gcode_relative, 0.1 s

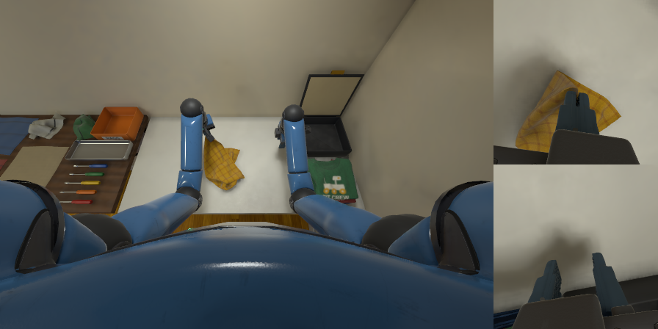R 570 -171 111, 14 0 -99, 99 9 14, 38. L 592 191 152, 27 -1 -96, 37 -92 11, 2. Base. Head 0 63. Camera 94 0 796, 45 0 -89, 0 -100 0

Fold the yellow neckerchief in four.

T1 G91 G1 X0.2 Y1.9 Z-0.1
T2 G91 G1 X0.2 Y3.8 Z-0.1 A1.1 B-0.5 C-2.5 S3.5
